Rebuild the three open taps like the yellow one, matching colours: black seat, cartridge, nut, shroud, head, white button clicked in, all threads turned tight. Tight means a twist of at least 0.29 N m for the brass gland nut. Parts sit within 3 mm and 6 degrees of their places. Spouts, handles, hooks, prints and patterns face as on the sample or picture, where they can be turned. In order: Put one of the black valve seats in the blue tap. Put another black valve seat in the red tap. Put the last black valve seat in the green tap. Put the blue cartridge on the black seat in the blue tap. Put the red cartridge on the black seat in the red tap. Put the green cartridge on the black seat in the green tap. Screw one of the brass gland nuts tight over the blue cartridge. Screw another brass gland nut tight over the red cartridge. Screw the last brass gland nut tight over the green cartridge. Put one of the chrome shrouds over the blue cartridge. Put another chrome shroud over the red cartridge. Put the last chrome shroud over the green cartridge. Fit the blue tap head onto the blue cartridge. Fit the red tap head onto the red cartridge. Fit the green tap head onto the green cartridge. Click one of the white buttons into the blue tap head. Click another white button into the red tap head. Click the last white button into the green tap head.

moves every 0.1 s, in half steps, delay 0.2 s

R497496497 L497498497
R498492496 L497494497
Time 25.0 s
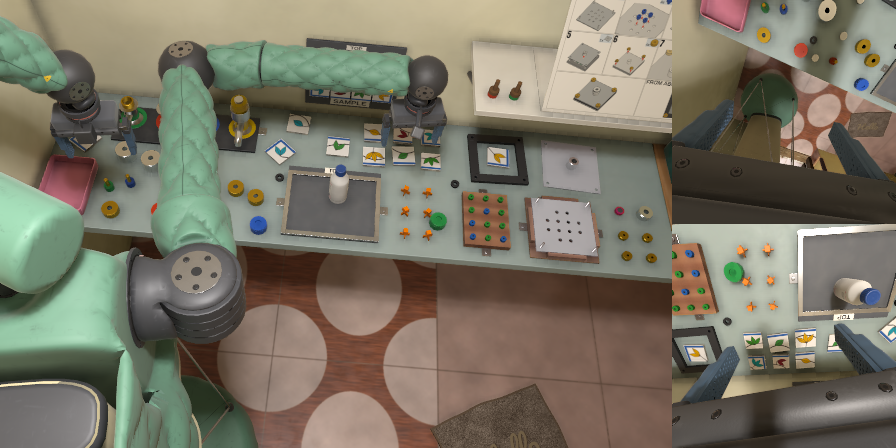C561 R567787461500600500400500491110e443743471 L405754427500600500600500509110e350599372

R500484497e500492500 L499484499e502494518
R499470499e500478500 L500472497e503480520
R497458497e499466499 L498460496e503468520
R498448496e500462500 L498450496e496462516
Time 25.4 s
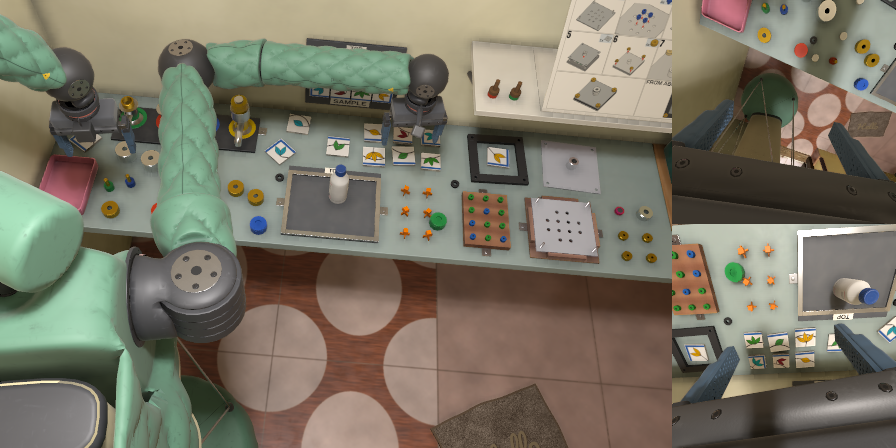C561 R568784462500600500400500491110e443740471 L405752427500600500600500509110e350596371

R498442496e500458500 L497444497e493460513
R497448497e500462500 L497450497e498464517
R497454497e499462499 L497454497e500464520
R499456499e500464500 L499456499e503464520
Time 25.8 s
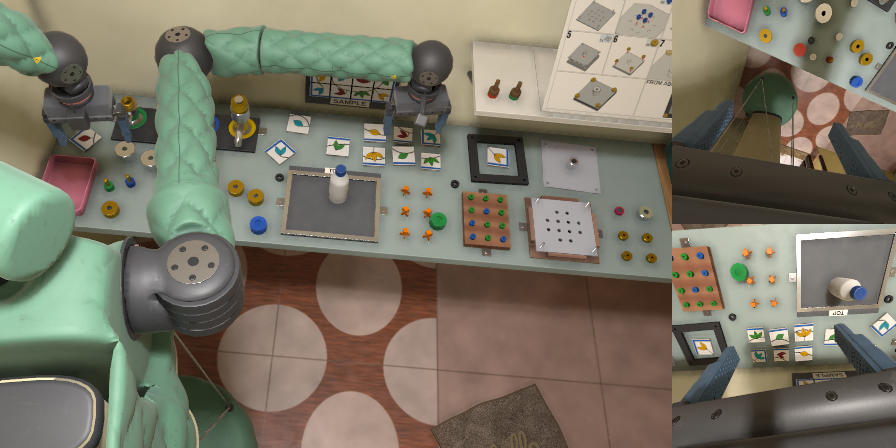C561 R567773461500600500400500491110e443731471 L405740427500600500600500509110e349587370

R499454499e500462500 L499454499e502464518
R499454499e500462500 L498454496e502464518
R498452496e500462500 L498454496e500462520
R498452496e500462500 L497454497e502462521
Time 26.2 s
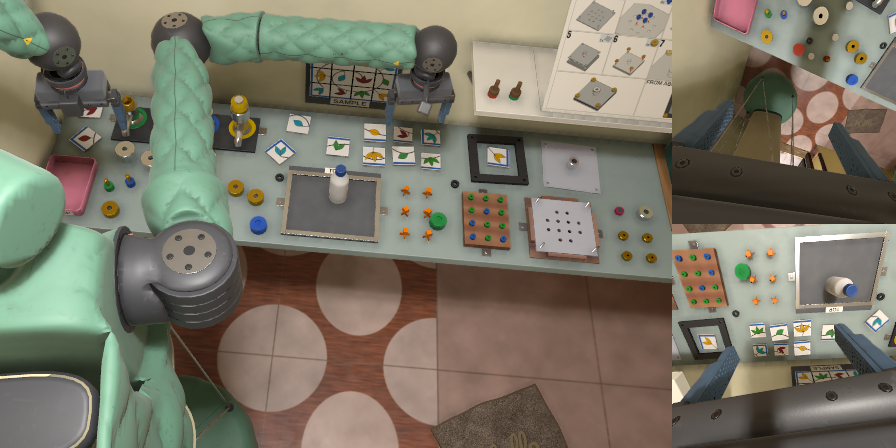C561 R568764462500600500400500491110e443722471 L405731427500600500600500509110e349578370

R498456496e499464499 L497458497e505464521
R497456497e499464499 L497458497e503466520
R497456497e499464499 L497456497e502466521
R497454497e500464500 L497456497e502464521
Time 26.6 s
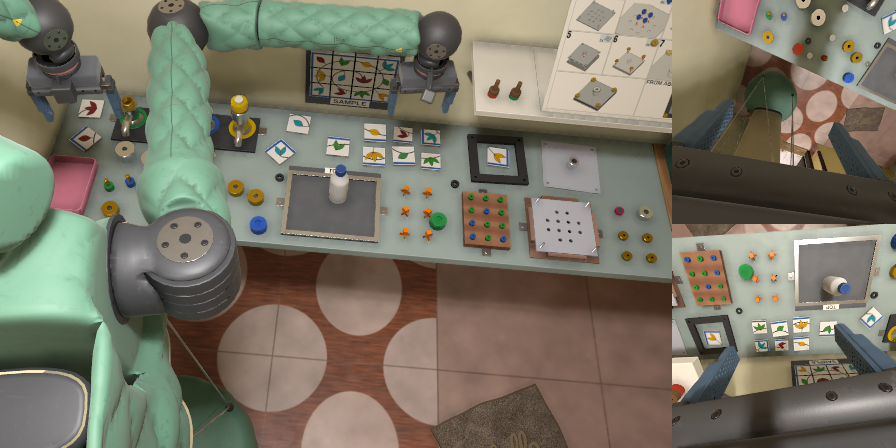C561 R567756461500600500400500491110e443713471 L405724427500600500600500509110e349569370

R499456499e500464500 L498458496e505464521
R499462499e499466499 L498464496e509466525
R498476496e499478499 L498476496e510476527
R498488496
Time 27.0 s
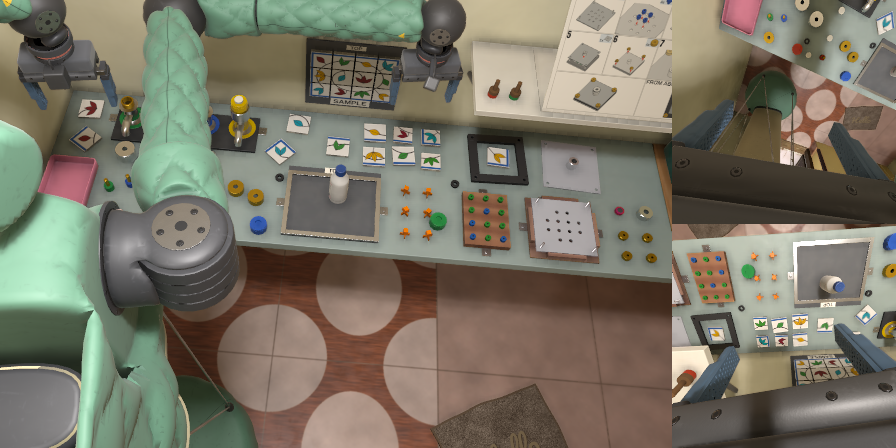C561 R567748462500600500400500491110e443704471 L405715427500600500600500509110e349560371

hold
hold
hold
hold
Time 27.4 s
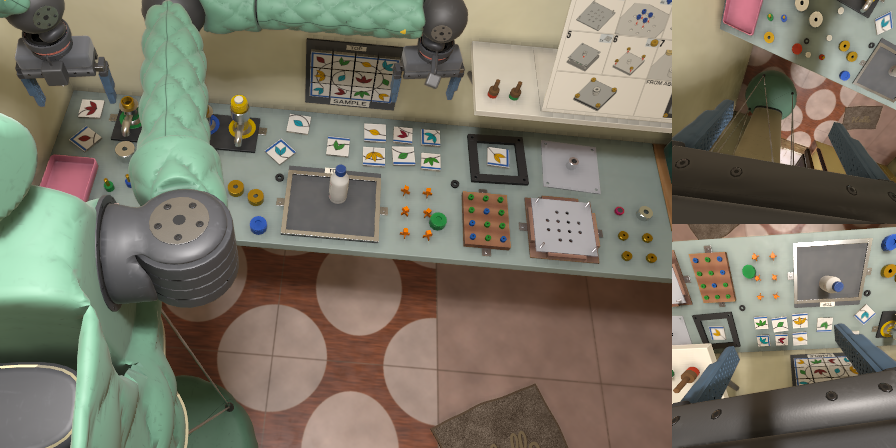C561 R568747462500600500400500491110e443703471 L405715427500600500600500509110e350559371

R500508494503504500500
R501526493506508500500
R505552489511516500500
R507574487517522500497 L499496499
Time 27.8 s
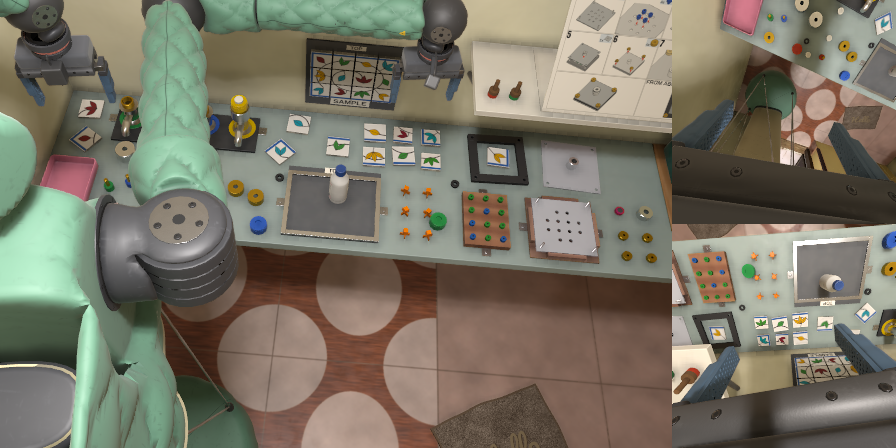C561 R568750461500600502400500494110e443704471 L405715427500600500600500509110e350559371

R508590486524528498500
R511598486528532497483e507532496
R512602484528538497500e504532496
R512602484527540495481e504538493
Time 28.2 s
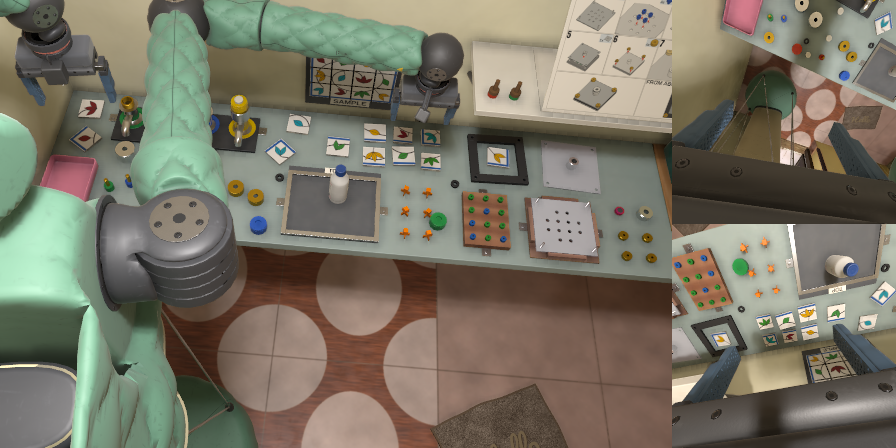C561 R570769459503599517401500513093e445710470 L405714427500600500600500509110e350559371

R512602481523540494500e497542492
R512602479515540493487e497544489
R512602479510538496500e500546489
R512598479504536498500e503546489
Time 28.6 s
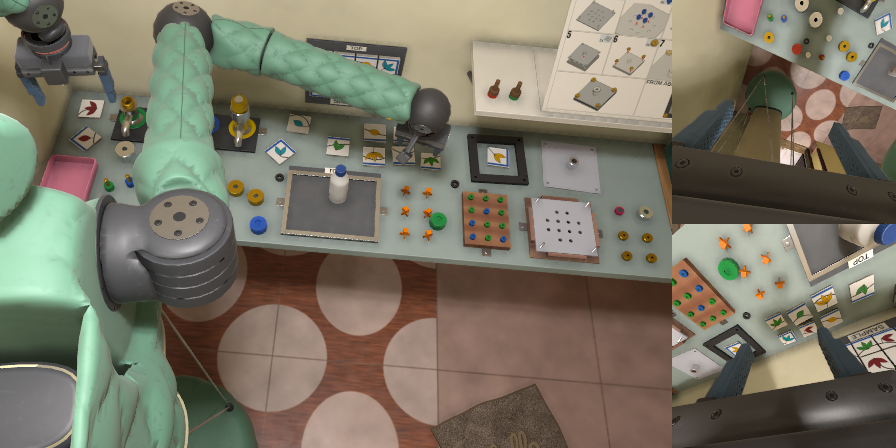C561 R573791455513594530409500541061e446718469 L405714427500600500600500509110e350559371

R512590479500532500500e504542490
R510570481499526499500e503530491
R505550486500518500500
R501532490500512500500
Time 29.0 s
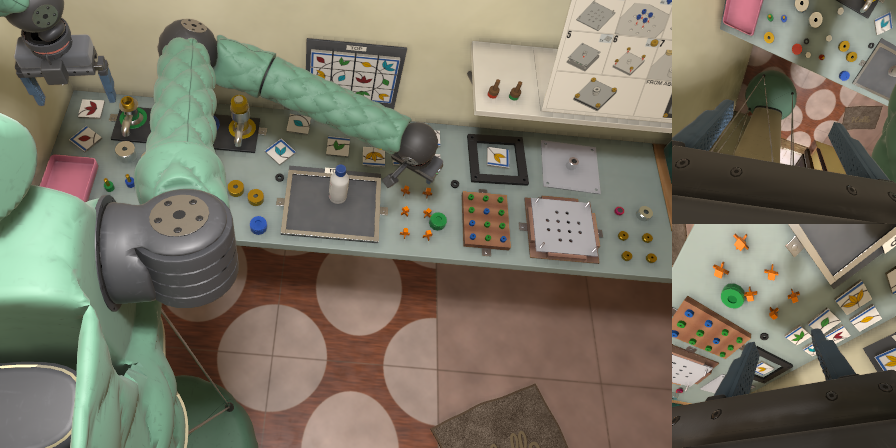C561 R576810452521594527421500561061e447726467 L405714427500600500600500509110e350559371

R500512494
hold
hold
hold
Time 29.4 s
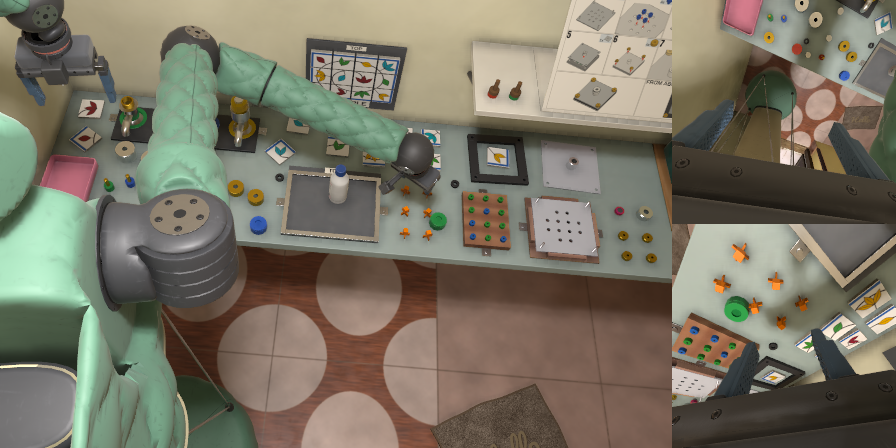C561 R576815451522594526424500565061e448728466 L405714427500600500600500509110e350559371

hold
hold
R498496496
R497494494
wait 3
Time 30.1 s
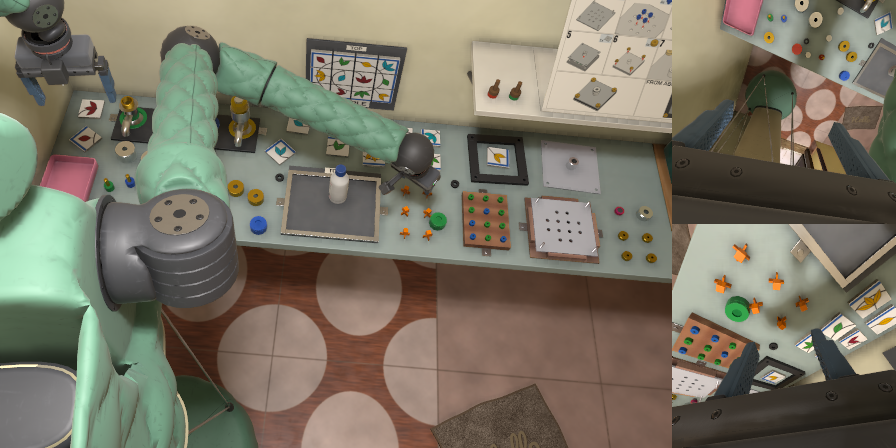C561 R576815450522594526424500565061e447728466 L405714427500600500600500509110e350559372

Re494514494
Re481546482
R500496497e472576468
Re472584462
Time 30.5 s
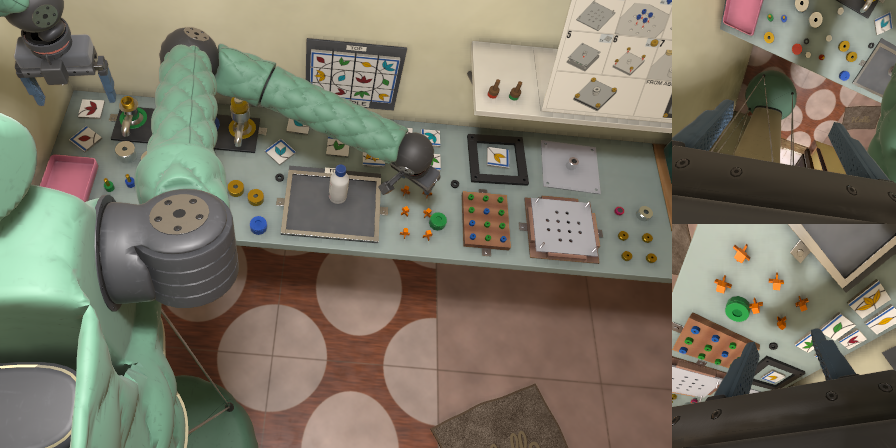C561 R576814450522594526424500565061e446732465 L405714427500600500600500509110e350559372

Re476584458
Re479584455
R499496499501502499500e482582452
Re486578451
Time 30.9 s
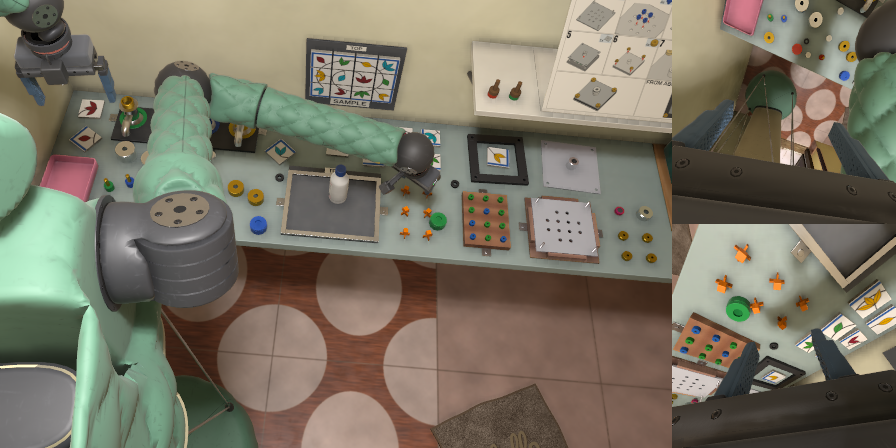C561 R576814450522594526424500565061e441749456 L405714427500600500600500509110e350559371

Re490580446
Re496576446
R497498497e497574445
Re502572443
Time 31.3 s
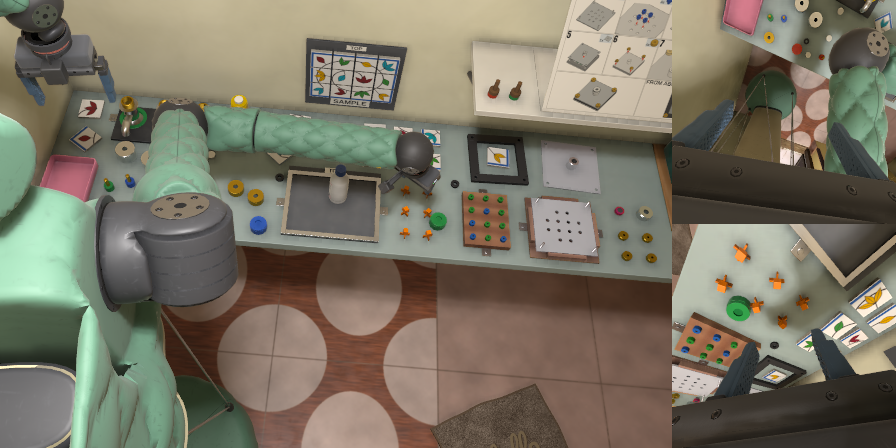C561 R576814450523594526425500566061e439765446 L405714427500600500600500509110e350559372

Re506570442
Re510568440
Re513564437
Re517562436
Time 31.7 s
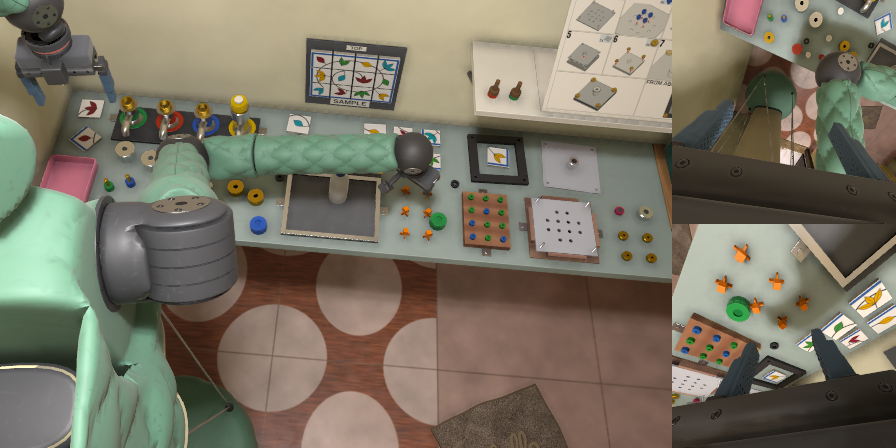C561 R576814450523594526425500566061e440780434 L405714427500600500600500509110e350559372

Re520560436
Re523558436
Re526554436
Re530552434
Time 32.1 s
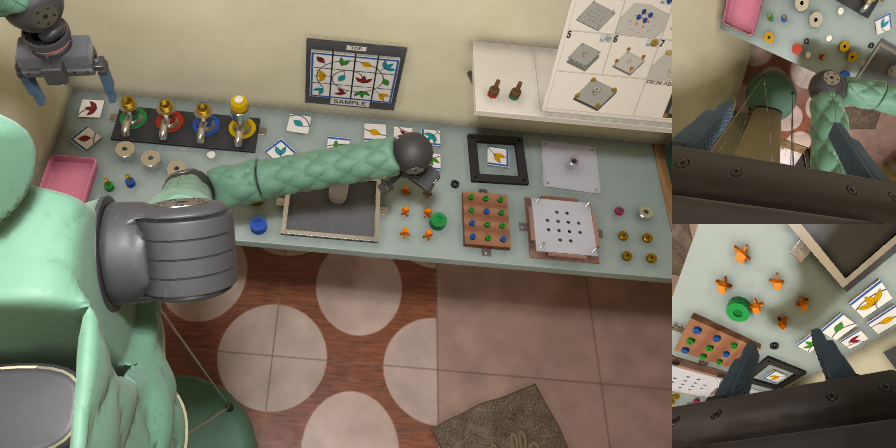C561 R576814451523594526424500566061e443793420 L405714427500600500600500509110e350559372

Re533548434
Re535546431
Re537542433
Re541540431
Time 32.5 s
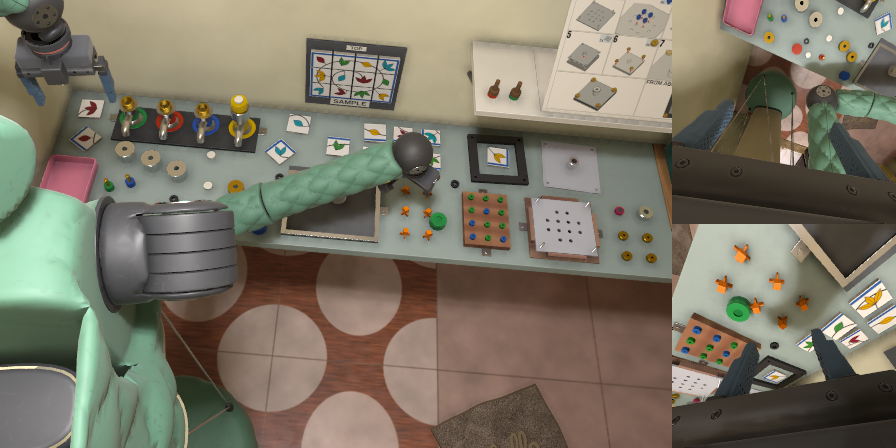C561 R576814451523594526425501566061e449803406 L405714427500600500600500509110e350559372

Re544536431
Re547534431
Re549532431
Re551528435
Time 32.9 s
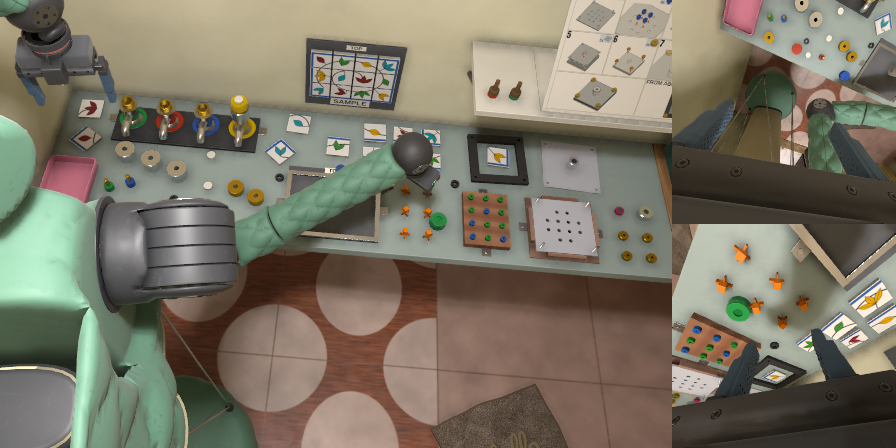C561 R576814450523594526425501566061e457812390 L405714427500600500600500509110e350559372

Re555524434
Re555520434
Re558516434
Re561512436
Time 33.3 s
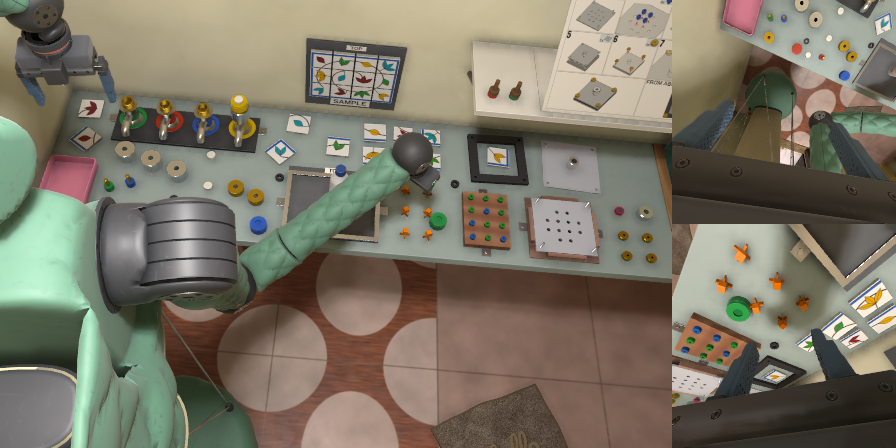C561 R576814451523594526424501566061e468817375 L405714427500600500600500509110e350559372

Re562510435
Re550504454
hold
L497498497
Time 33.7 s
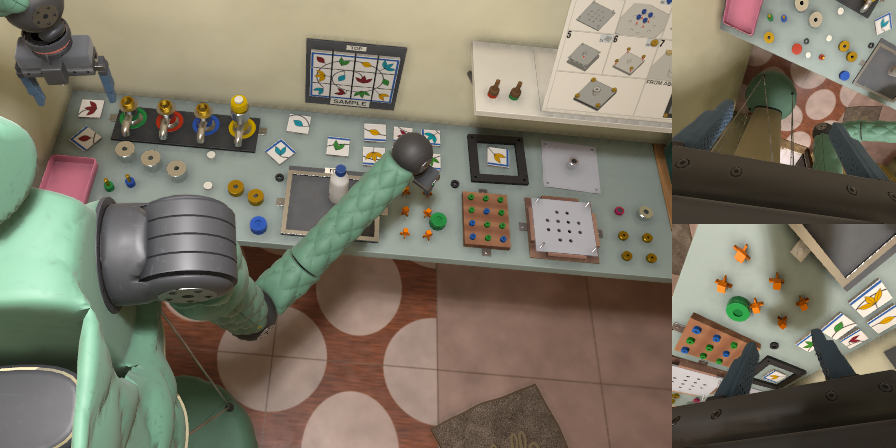C561 R576814450523594526424501566061e479819362 L405714427500600500600500509110e350559372

hold
hold
hold
R510504504500492500500
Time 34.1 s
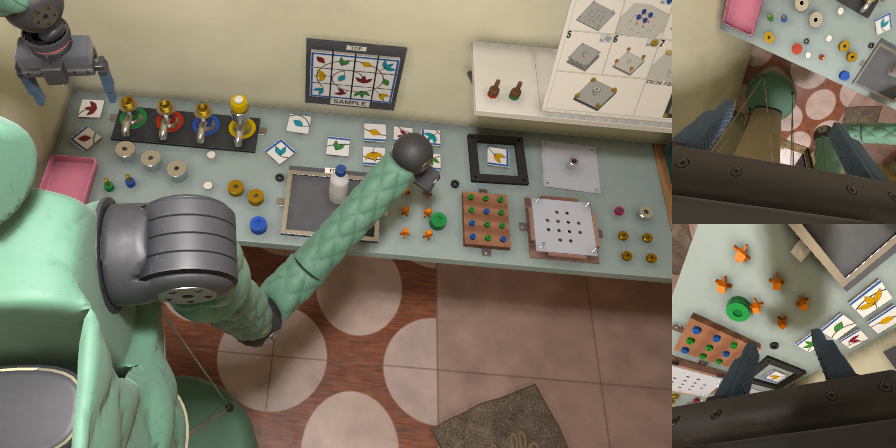C561 R576814451523594526424500565061e480819362 L405714427500600500600500509110e350559372

R523512514500484500500
R542524526500472500500
R557534536500460500492
R572544544500450500500
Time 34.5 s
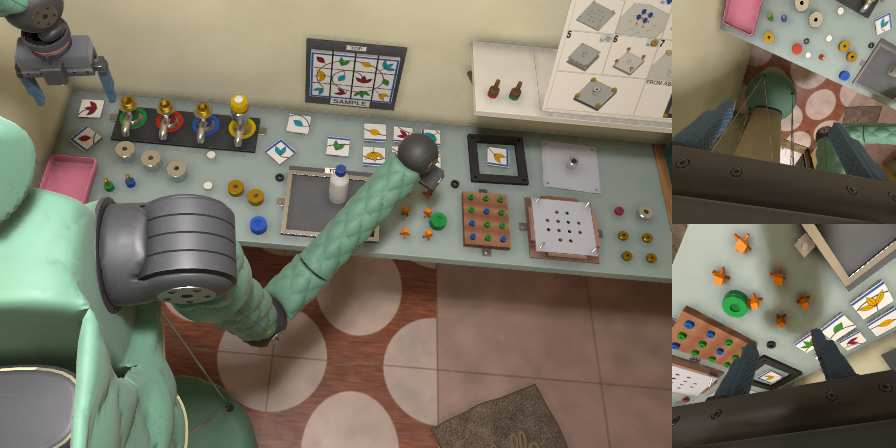C561 R581817454520594528418500557061e486819361 L405714427500600500600500509110e350559372

R575548549501446501483
R577550552501442501500
R575550547501442499496
R566544538501446499500e594460521
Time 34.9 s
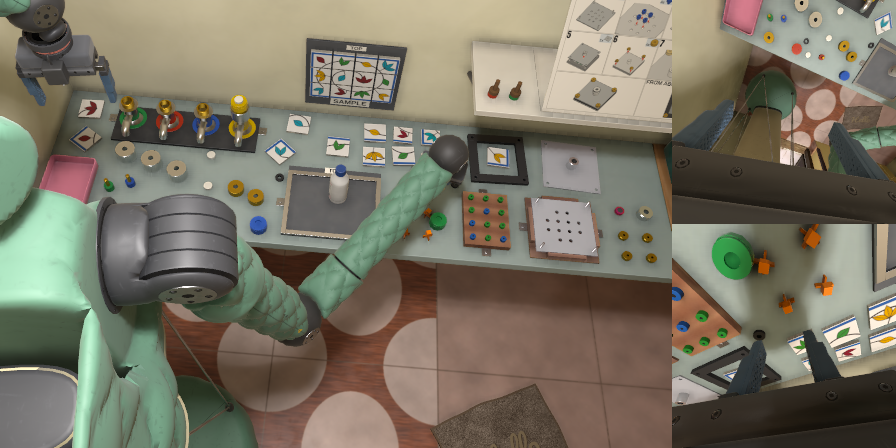C561 R596828464507594533402499522044e507814361 L405714427500600500600500509110e350559372

R554536533501452499500
R537524525503466500500
R524514515501478499500
R510504507500488500500
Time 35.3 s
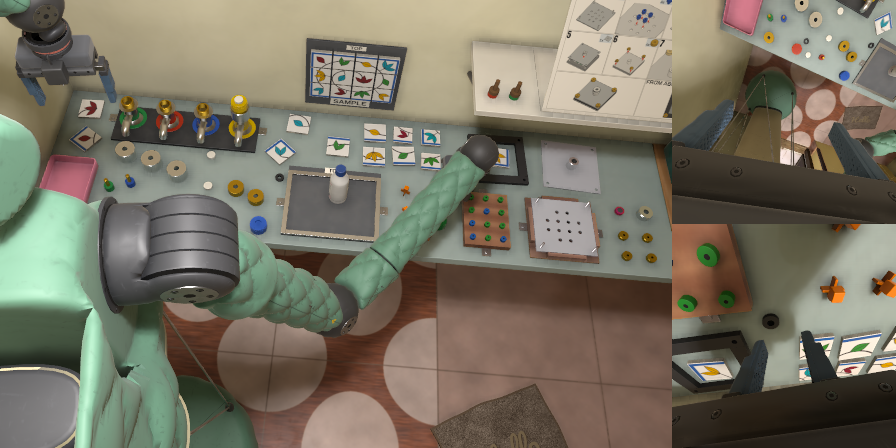C561 R609837472496594534401500489040e523806364 L405714427500600500600500509110e349559372

hold
hold
hold
hold
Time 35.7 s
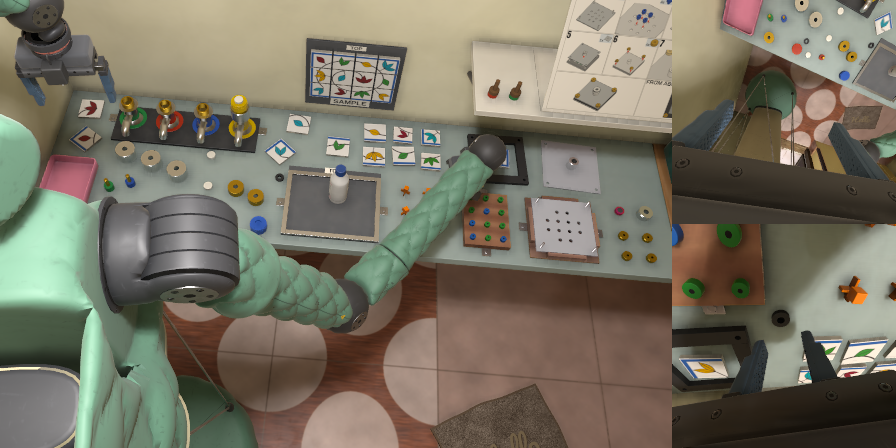C561 R610838473494594534401500484040e526805364 L405714427500600500600500509110e349559372

Re527490484
Re553480459
R501496496e567472448
Re568466452
Re567462456
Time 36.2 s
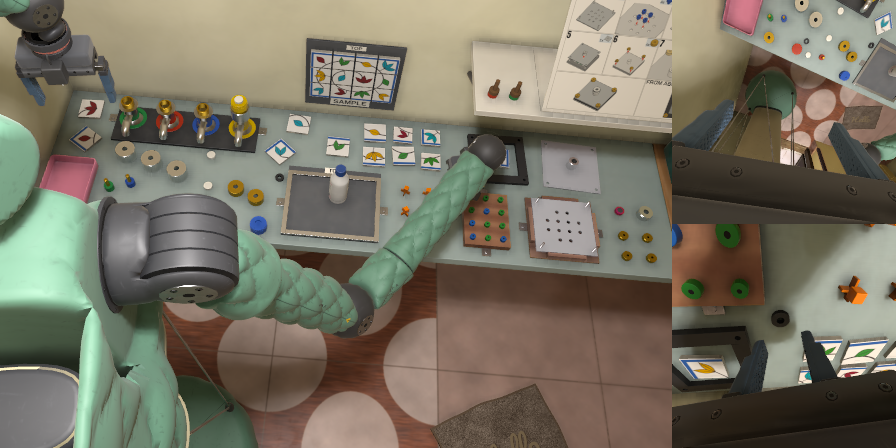C561 R610838473494594533401500484040e534802357 L405714427500600500600500509110e349559372

Re568456458
Re567454462
Re567450467
Re567446470
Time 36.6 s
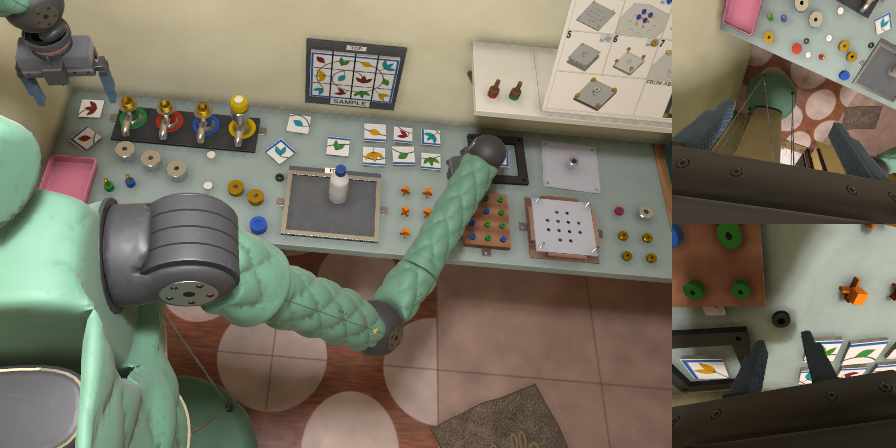C561 R610838473494594533401500484040e547794346 L405714427500600500600500509110e349559372

Re566442475
Re563438480
Re562436485
Re545450493
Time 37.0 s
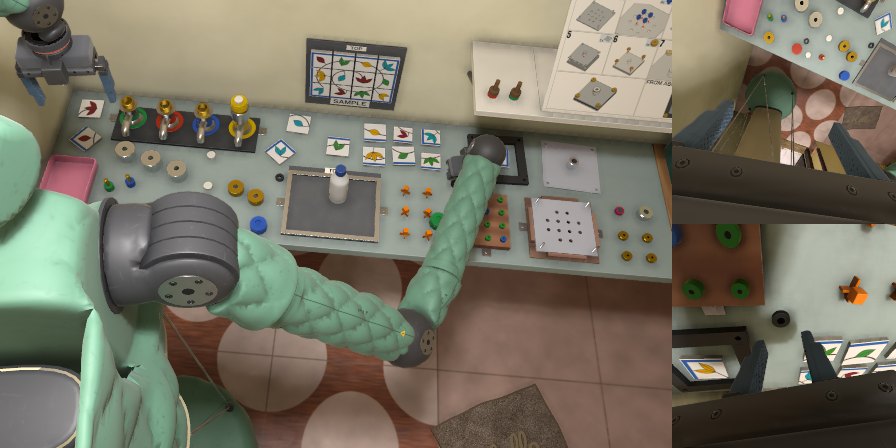C561 R610838473494594533401500484040e561782339 L405714427500600500600500509110e349559372

hold
hold
hold
hold
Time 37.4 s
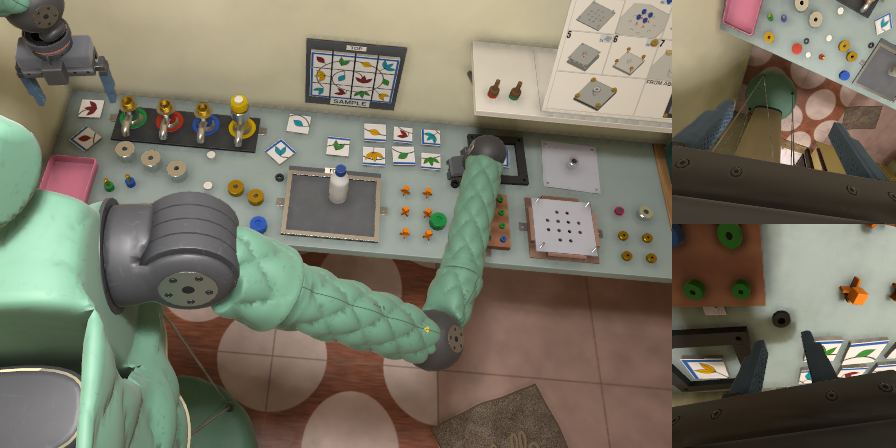C561 R610838473494594534401500484040e567776336 L405714427500600500600500509110e349559372

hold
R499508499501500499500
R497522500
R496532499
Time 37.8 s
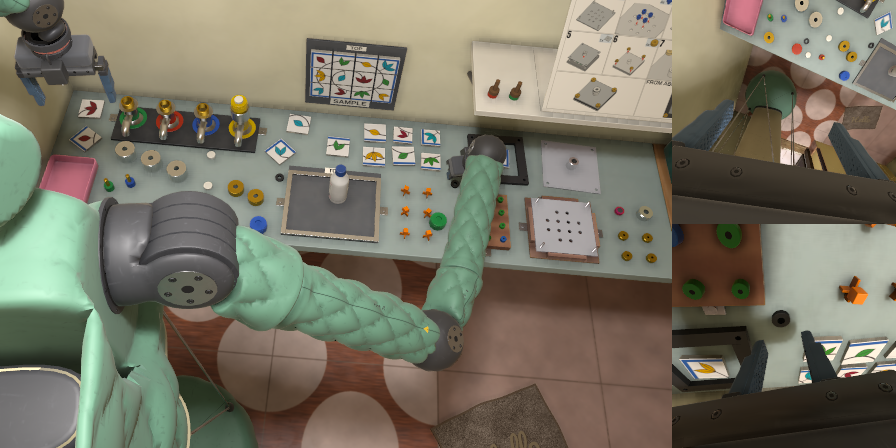C561 R610840473495594534401500484040e567776336 L405714427500600500600500509110e349559372

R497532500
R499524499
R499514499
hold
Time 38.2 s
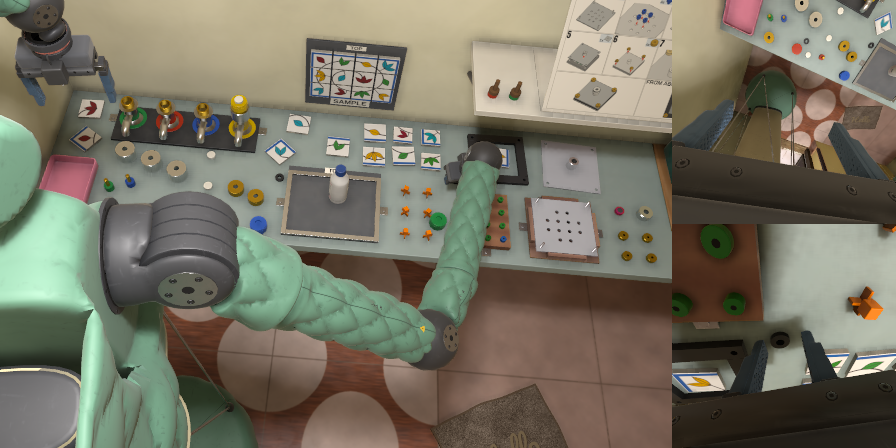C561 R610846473494594534401500484040e565779338 L405714427500600500600500509110e349559372

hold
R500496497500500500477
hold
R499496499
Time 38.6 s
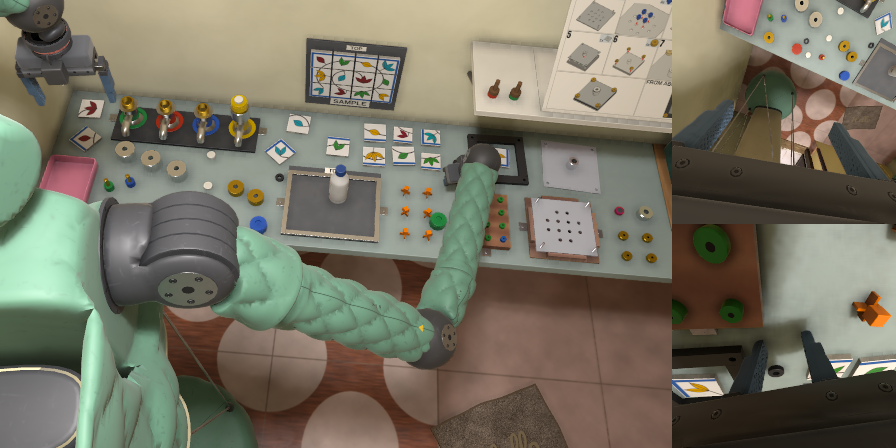C561 R610847473495594534401500484040e564779338 L405714427500600500600500509110e349559372

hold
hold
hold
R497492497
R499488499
